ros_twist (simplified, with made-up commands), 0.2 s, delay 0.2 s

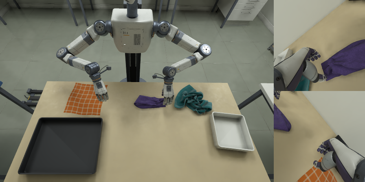R 490 -190 122, 3 2 -100, 90 43 4, 36, tips 15 22 124, 21 72 125, 4 73 125, -12 73 122, -27 75 109. L 480 244 68, 2 -4 -100, -100 -7 -2, 66, tips 15 -6 124, 21 -88 125, 4 -88 125, -13 -88 122, -28 -91 109. Base. Camera 1002 24 992, -54 1 -84, 0 100 2

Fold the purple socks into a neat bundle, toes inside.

right_twist: {linear: {x: 0.000, y: 0.000, z: 0.000}, angular: {x: 0.00, y: 0.00, z: 0.00}}
right_gripper: {position: 0.035}
right_thumb: {thumb_x: 0.000, thumb_y: 0.000, thumb_z: 0.000}
right_index: {index_x: 0.000, index_y: 0.000, index_z: 0.000}
right_middle: {middle_x: 0.000, middle_y: 0.000, middle_z: 0.000}
right_ring: {ring_x: 0.000, ring_y: 0.000, ring_z: 0.000}
right_little: {little_x: 0.000, little_y: 0.000, little_z: 0.000}
left_twist: {linear: {x: 0.000, y: 0.000, z: 0.000}, angular: {x: 0.00, y: 0.00, z: 0.00}}
left_gripper: {position: 0.070}
left_thumb: {thumb_x: 0.000, thumb_y: 0.000, thumb_z: 0.000}
left_index: {index_x: 0.000, index_y: 0.000, index_z: 0.000}
left_middle: {middle_x: 0.000, middle_y: 0.000, middle_z: 0.000}
left_ring: {ring_x: 0.000, ring_y: 0.000, ring_z: 0.000}
left_little: {little_x: 0.000, little_y: 0.000, little_z: 0.000}
cmd_vel: {linear: {x: 0.000, y: 0.000}, angular: {z: 0.00}}
